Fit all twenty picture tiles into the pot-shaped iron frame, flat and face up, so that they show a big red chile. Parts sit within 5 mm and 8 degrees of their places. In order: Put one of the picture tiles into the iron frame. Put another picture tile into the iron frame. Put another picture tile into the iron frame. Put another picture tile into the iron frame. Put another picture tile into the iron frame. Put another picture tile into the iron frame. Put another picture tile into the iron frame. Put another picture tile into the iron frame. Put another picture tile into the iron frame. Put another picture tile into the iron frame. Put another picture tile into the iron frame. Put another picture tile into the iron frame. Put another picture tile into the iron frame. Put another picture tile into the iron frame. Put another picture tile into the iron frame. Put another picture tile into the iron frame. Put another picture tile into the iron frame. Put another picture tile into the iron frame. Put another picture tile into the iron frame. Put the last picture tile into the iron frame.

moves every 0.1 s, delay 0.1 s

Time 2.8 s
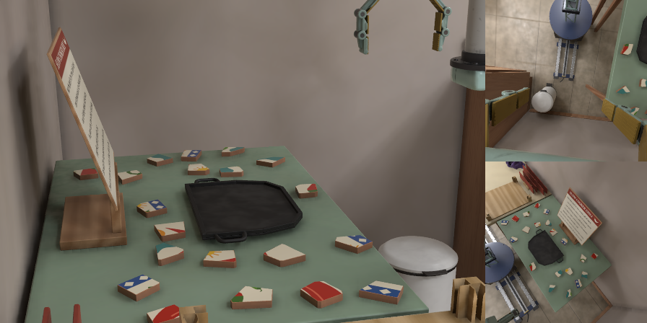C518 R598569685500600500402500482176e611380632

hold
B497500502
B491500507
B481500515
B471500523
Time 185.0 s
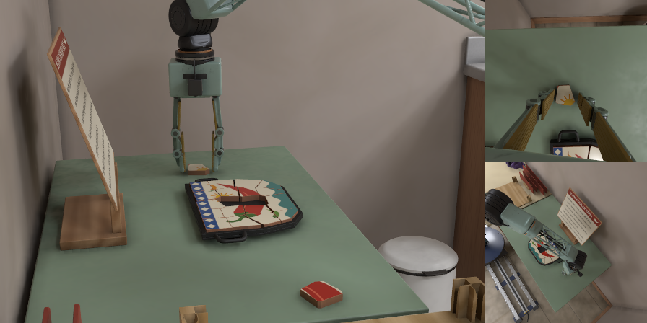C518 R474628654500600500600500503056e545495574

hold
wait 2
R500494500500500500496
R500486500
R501476499500502500500
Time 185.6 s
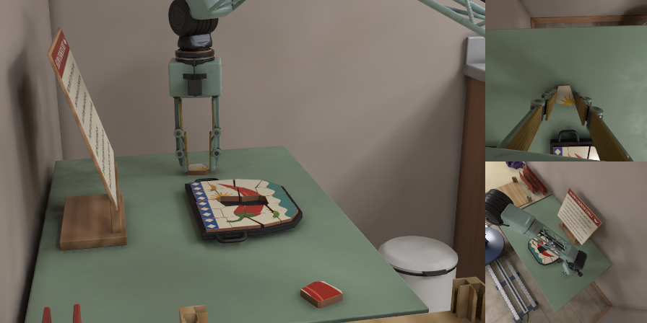C518 R474627654500600500600500503051e545494573

R502471495500507500500
R504477486500520500500
R507485477500532500500
R509495471499539499500
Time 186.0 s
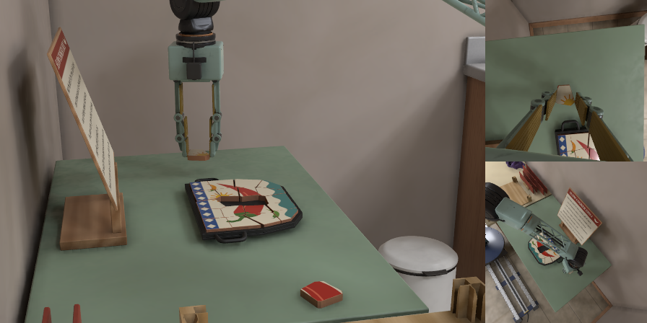C518 R476617651500600501599501483051e548483569

R509497470499540499500
R508499471499541499500
R509500471499541499500
R509499471498541499500
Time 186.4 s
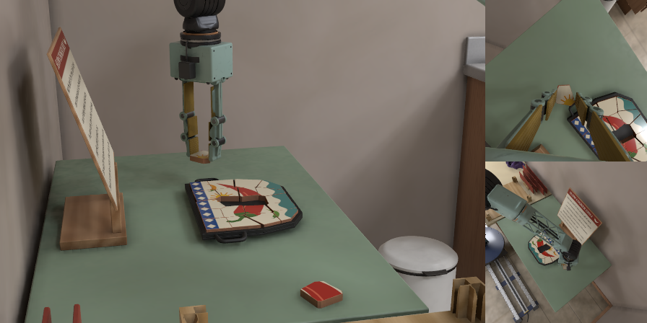C518 R479616640500600501578501437051e549474563

R509500471498541500500
R508499471499541500500
R509499471499540499500
R509499471499541499500
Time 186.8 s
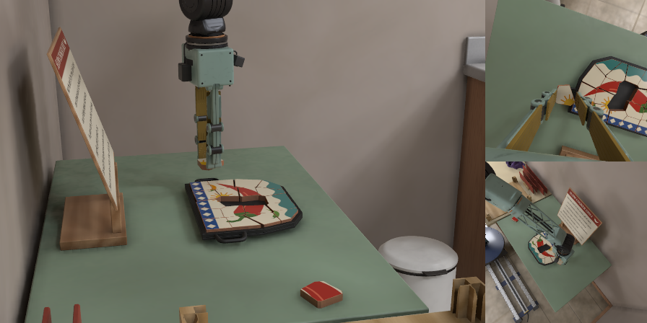C518 R482616628499600501529501404051e551465557

R509500472499541499500
R508499471499541499500
R508499471498540499500
R509499471499540500500
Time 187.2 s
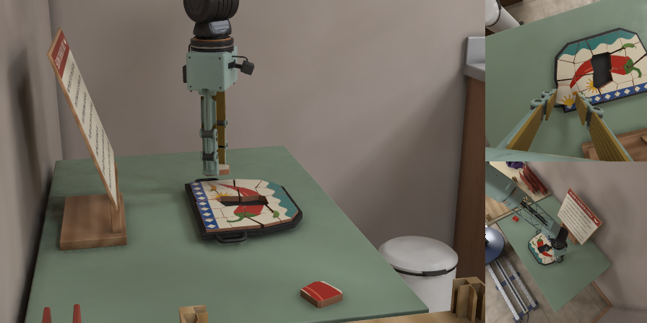C518 R486616616500600501471501404051e552458551

R510500471499541500500
R509500471499541500500
R508500471498541499500
R508503471498540499500
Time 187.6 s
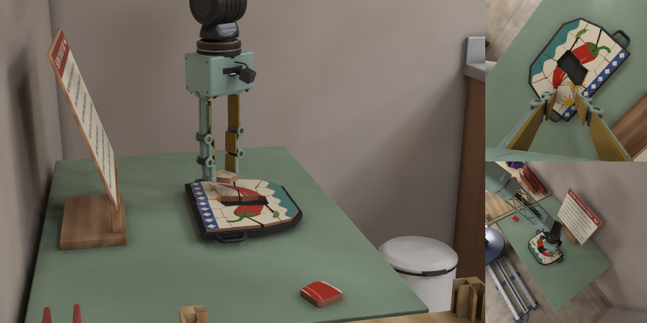C518 R490616604499600501423500437051e554451544

R508504473499538499500
R507507478499532499500
R505507483499524500500
R503506491499513500500
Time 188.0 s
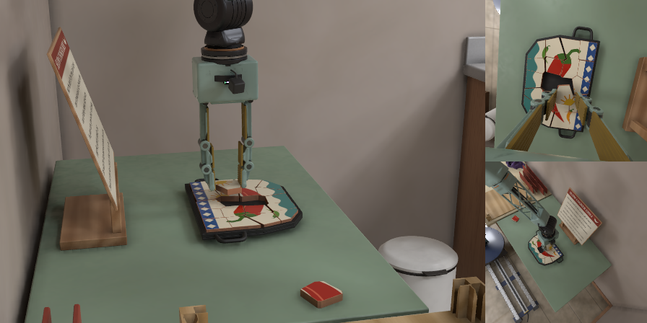C518 R493618593500600501401500485051e554448540

R502504496499505500500
R500502500
R500501500
hold
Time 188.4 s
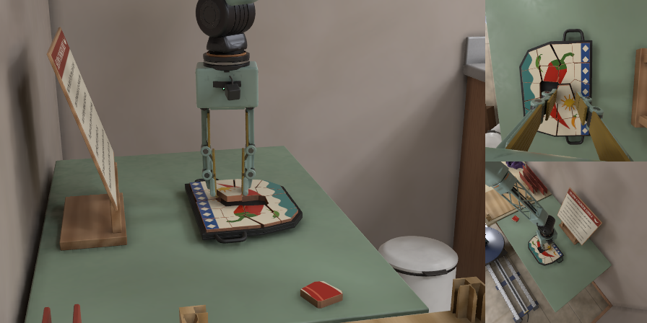C518 R494620591500600500400500497051e554448539

hold
hold
R500501500
R500502500
R500504500
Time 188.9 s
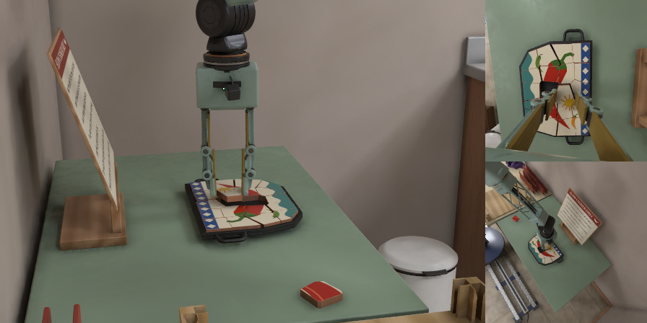C518 R494620591500600500400500497051e554448539

R500505500
R500506500
R500506500
R499504500
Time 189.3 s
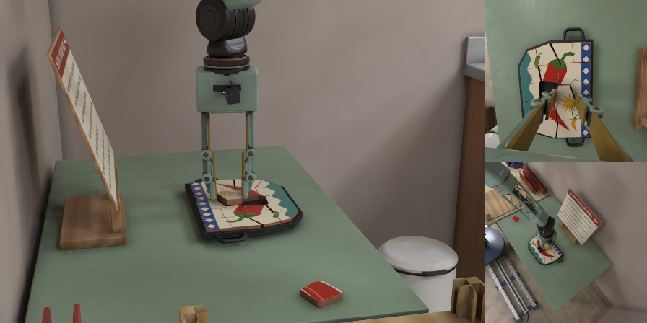C518 R494622591500600500400500497051e553449540

R499503500
hold
R499501500
hold
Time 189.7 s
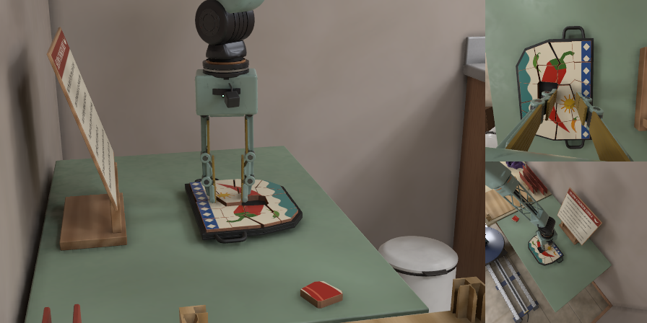C518 R493623591500600500400500497051e552450540

hold
hold
R500500499500500500510
R500500500500500500506
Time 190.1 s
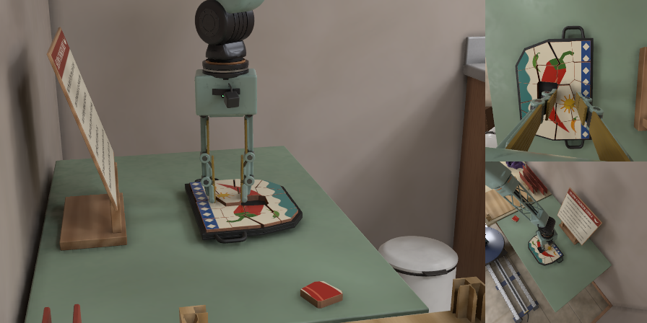C518 R493623591500600500400500497051e552450540

hold
hold
hold
hold
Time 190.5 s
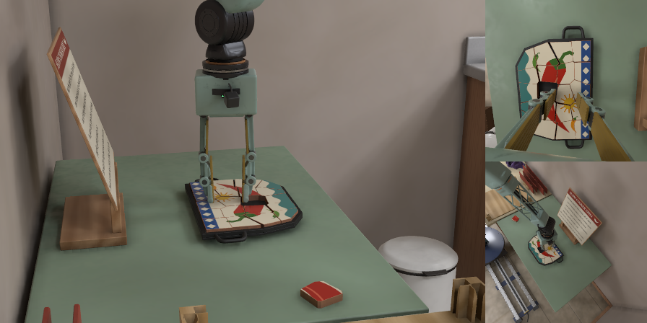C518 R493623591500600500400500497057e552450540

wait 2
R500496499
R501491499500499500512
R502487497500498500500
R503487492500495500500
R509491477500485500500
